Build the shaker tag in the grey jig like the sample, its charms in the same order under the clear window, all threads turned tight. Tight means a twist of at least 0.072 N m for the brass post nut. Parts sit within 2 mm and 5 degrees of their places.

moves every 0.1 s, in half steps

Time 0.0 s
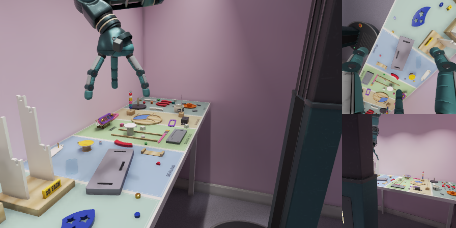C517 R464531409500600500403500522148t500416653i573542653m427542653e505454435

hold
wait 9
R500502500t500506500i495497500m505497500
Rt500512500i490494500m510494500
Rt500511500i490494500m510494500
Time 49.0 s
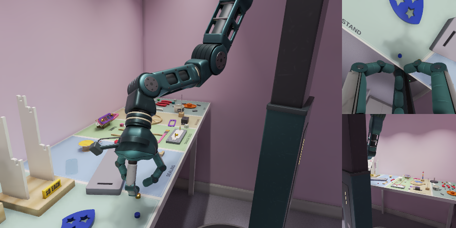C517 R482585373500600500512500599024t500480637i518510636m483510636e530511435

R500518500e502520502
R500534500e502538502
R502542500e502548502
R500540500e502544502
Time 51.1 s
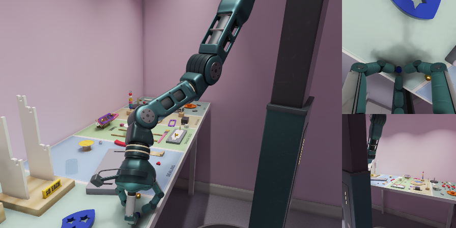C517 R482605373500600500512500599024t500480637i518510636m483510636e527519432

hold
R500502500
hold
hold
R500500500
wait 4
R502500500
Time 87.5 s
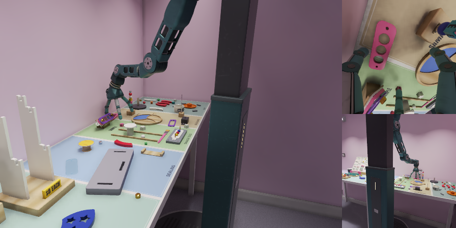C517 R431598563520598495594479474148t500417653i572542652m428542652e484522519

R506500502
R514500503
R518500505
R518500505
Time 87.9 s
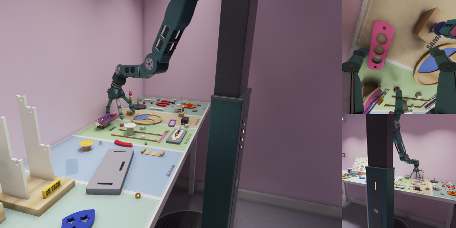C517 R433598564520598495594479474148t500417653i572542652m428542652e485523518

R518500505
R518500505
R518500505
R518500505
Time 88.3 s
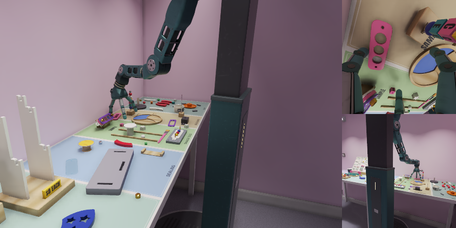C517 R437598565520598495594479474148t500417653i572542652m428542652e488524518

R516500505
R514500503
R510500503
R504498500
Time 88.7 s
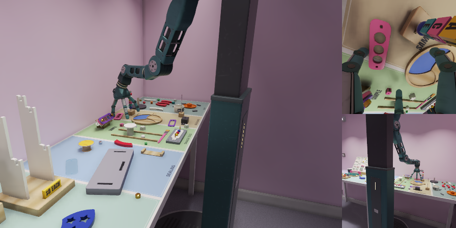C517 R440598565520598495594479474148t500417653i572542652m428542652e490525517

R498492500
R496484500
R496474500
R500466498
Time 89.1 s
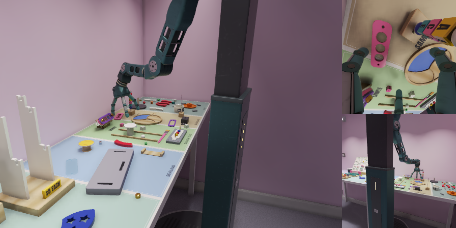C517 R439595565520598495594479474148t500417653i572542652m428542652e490525517

R500464500
R500468500
R500478500
R500488500
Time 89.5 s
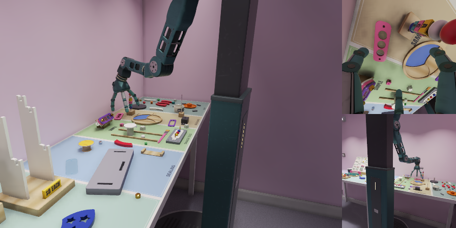C517 R440588565520598495594479474148t500417653i572542652m428542652e490526516

hold
R500498500
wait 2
R500500500
hold
R498500500t500503500i497498500m503498500
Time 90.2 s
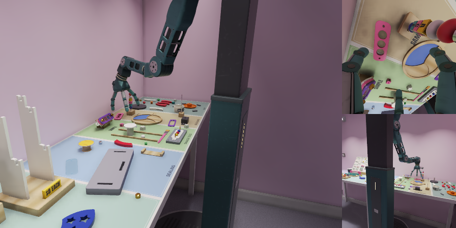C517 R440588565520598495594479474148t500417653i572542652m428542652e490526516

R488508499504502506500t500508500i492495500m508495500
R476516498505504512500t500511500i489494500m511494500
R464526496507506520500t500510500i489494500m510494500
R454530495506508524500t500507500i489494500m510494500
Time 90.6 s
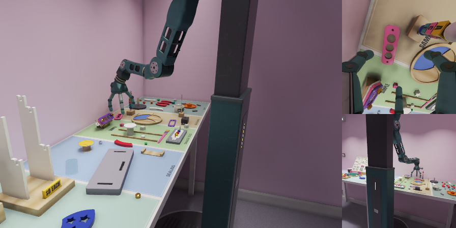C517 R433592565509600498595491470123t500429653i560534652m440535652e491526515

R462526496505508520500t500505499i489494500m511494500
R476516498503506514500t500505499i489494500m511494500
R488508499503502508500t500507500i489494500m511494500
Rt500508500i489494500m511494500
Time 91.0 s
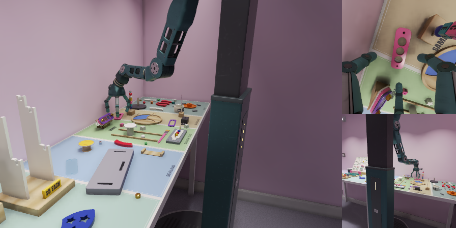C517 R428595565500600501594500467097t500437652i546527652m453527652e491527513

Rt500509500i489494499m511494500
R500500500t500509500i490494494m510494495
Rt500509500i490494490m510494490
Rt500509500i495497493m505497493
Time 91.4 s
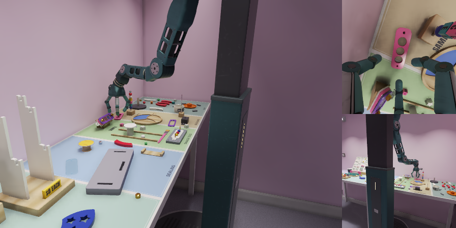C517 R428595565500600501594500467069t500448652i533519645m467519646e492527513

Rt500511497i497498495m504498494
Rt500512492
Rt500511491i499499498
Rt500505502i493496496m507496496
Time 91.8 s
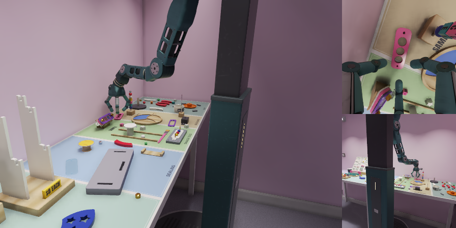C517 R428595565500600501594500467055t500463644i531518641m469518642e492527513

Rt500498502i500500499m500500499
Rt500502496i501500500
Rt500507494i496497498m504498498
Rt500502495i502501501m498501501
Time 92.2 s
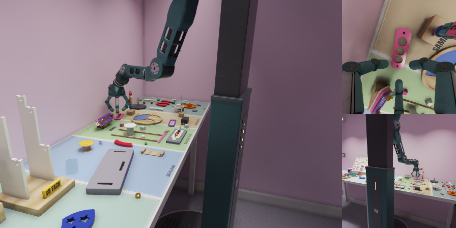C517 R428595565500600501594500467048t500467643i527516639m472516640e492527513

hold
R500502500
R500514500
R500528500498500500500
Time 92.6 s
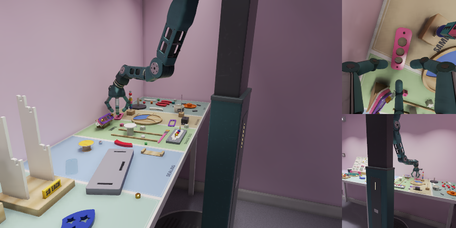C517 R428597565500600501594500467055t500464642i531518641m469518641e491527513

R500538500
R500542500
R500532500
R500520500
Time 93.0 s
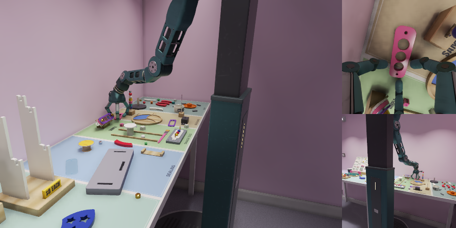C517 R428604565501600500594499467055t500464642i531518641m469518641e490526515

R500510500
R500504500
hold
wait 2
Rt500504495i496498495m504498495
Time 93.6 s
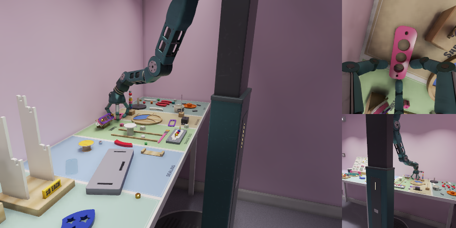C517 R428605565500600500594500467054t500465641i531518641m469518641e489525516

R500504500t500510495i491495495m509495495
Rt500511496i490494496m510494496
hold
Rt500496502i497498497m502499498
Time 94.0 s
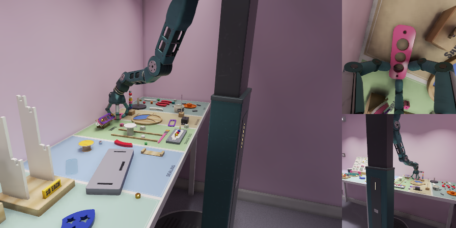C517 R428606565500600500594500467041t500471638i526515638m476514638e489525516

Rt500498501i494497496m503498497
R500502500i495497496
Rt500504496i496497498m503498499
R500504500m502499500
Ri497497499
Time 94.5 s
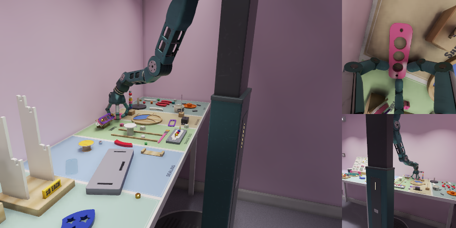C517 R428606565500600500594500467040t500468638i524514636m478513635e489525516

R500506500t500503498i497497499m501499501
Ri497497499m500499501
Ri497496499m500499501
Ri497496499m500499501
Rt500504499i497496499m500498501
Rt500504498i497496498m500498500
Ri497495498m500498500
Ri497495498m500498500
Ri497495499m500498501
Ri497495499m500498501
Ri497495499m500498501
Ri497495498m500498500
Ri497495498m500498500
Ri497495498m500498500
R502500500i497495498m500498500
R502496500i497495498m500498500
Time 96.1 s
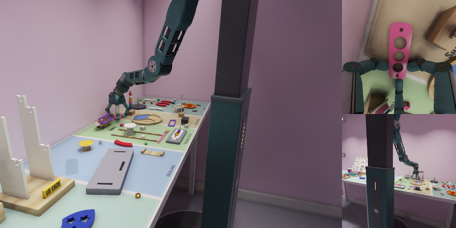C517 R428606565500600500594500467040t500468637i524514637m478512636e489525516

R500488500i497495498m500498500
R500480500i497495498m500498500
R500474498i497495498m500498500
R500472498i497495498m500498500
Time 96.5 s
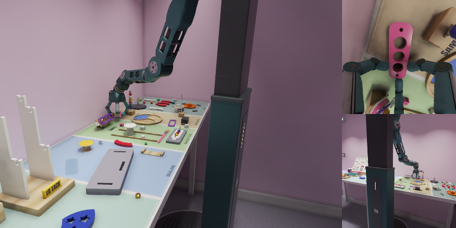C517 R428602565500600500594500467040t500468637i524514637m478513636e490526515

R500472500i497495498m500498500
R500480502i497495498m500498500
R500490502i497495498m500498500
Ri497495498m499498500
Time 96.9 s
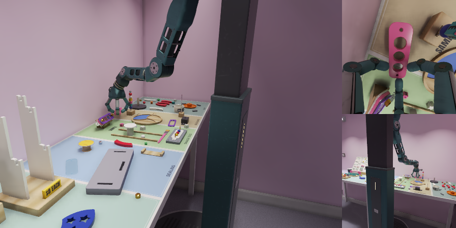C517 R428598565500600500594500467040t500468637i524514637m479512636e491526514

Ri497495498m499498500
Ri497495498m499498500
R500492500500498500500i497495498m499498500
R500476500500494500500i497495498m499498500
R500452500500488500500i497495498m499498500
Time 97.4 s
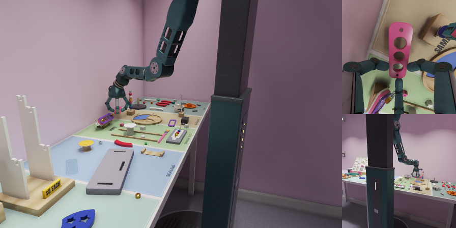C517 R428596565500600500595500469040t500468637i524514637m478512636e491527514

R500426500500482500500i497495498m499498500
R500404500500476500500i497495498m499498500
R500392500500472500500i497495498m499498500
R502390494500472500500i497495498m499498500
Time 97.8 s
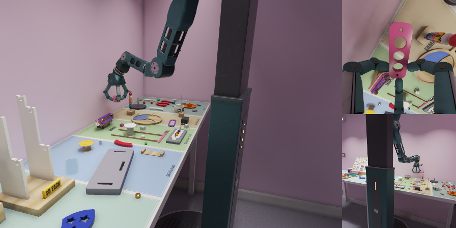C517 R428577565500600501599500485040t500468637i524514637m478512636e491526515

R507398486498472500500i497495498m499498500
R516416473498474500500i497495497m499498500
R527442456498478498500i497495497m499498500
R534468436498478498500i497495497m499498500
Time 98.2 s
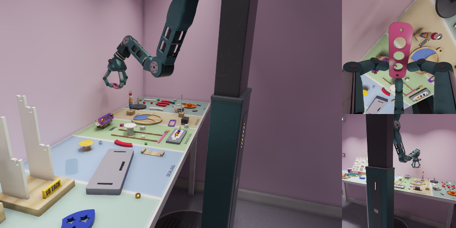C517 R432559559500600500600500504040t500468637i524514637m478512636e492526515

R535486422500476500500i497495498m499498500
R525498417500476500500i497495498m499498500
R501500424498480498500i497495498m499498500
R476500434498482498500i497495498m499498500
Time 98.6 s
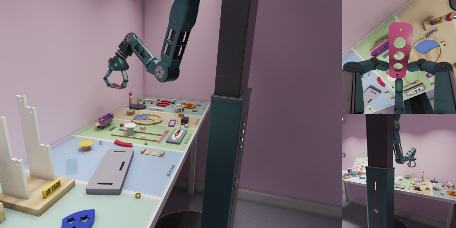C517 R436557542500600500598500521040t500468637i524514637m478512636e497530507

R455502447498482500500i497495498m499498500
R451502459498484500500i497495498m499498500
R460500473500488500500i497495498m499498500
R477498484500492500500i497495498m499498500
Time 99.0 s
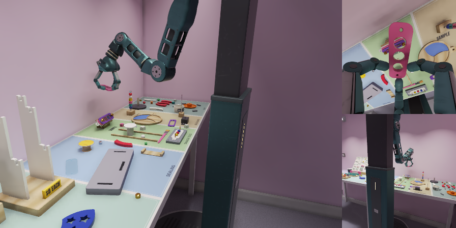C517 R427557533501600500595499532040t500468637i524514637m478512636e492529505

R490498493i497495498m499498500
Ri497495498m499498500
Ri497495498m499498500
Ri497495498m499498500
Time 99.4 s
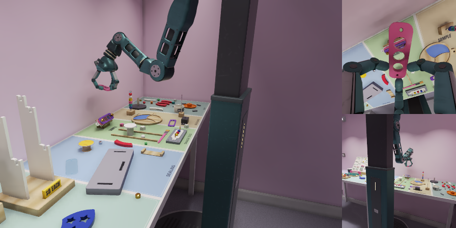C517 R426557532500600500594500533040t500468637i524514637m478512636e491529506

Ri497495498m499498500 B499500498
Ri497495498m499498500 B495500491
Ri497495497m499498500 B490500480
Ri497495497m499498500 B485500468
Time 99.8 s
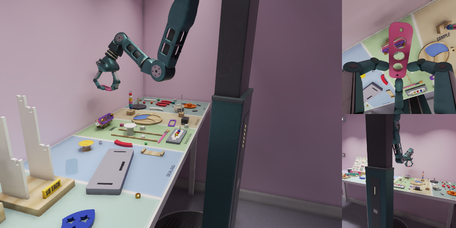C517 R428557534501600500595499531040t500468637i524514637m478512636e494529506

R506498500i497495497m499498500 B480501457
Rt500503499i497495498m499498500 B476501447
Ri497495498m499498500 B472502439
Rt500504499i497495498m499498500 B469502433
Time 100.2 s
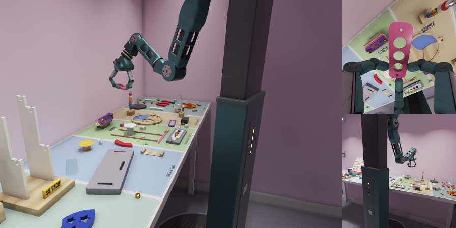C517 R447557545500600500599500516040t500468637i524514637m478512636e507529507

R502498500i497495498m499498500 B466502428
Ri497495498m499498500 B464502425
Ri496495497m499498499 B463503421
Ri496495497m499498499 B463503420
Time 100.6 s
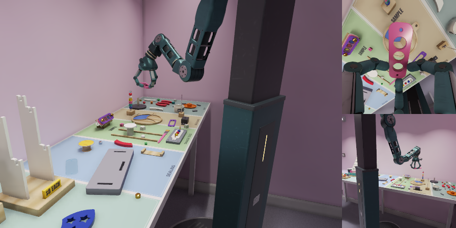C517 R477557555500600500600500494040t500468637i524514637m478512636e526529504

Ri496495498m499498500 B463503422
Rt500503498i496495497m499498500 B464503426
Ri496495498m503498499 B467502430
Ri496495497 B470502437
